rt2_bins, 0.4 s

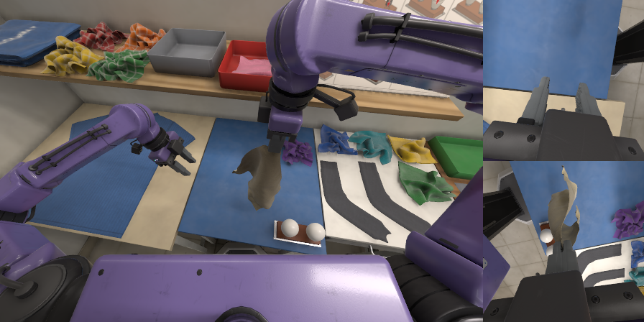R 347 -77 402, 0 0 -100, 98 -20 0, 2. L 399 181 224, -9 -41 -91, -98 20 0, 40. Base. Head 0 57. Camera 120 0 693, 54 0 -84, 0 -100 0

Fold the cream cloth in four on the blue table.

0 128 128 128 128 128 128 247 128 128 128 128 128 128 146 128 128 128 128 128
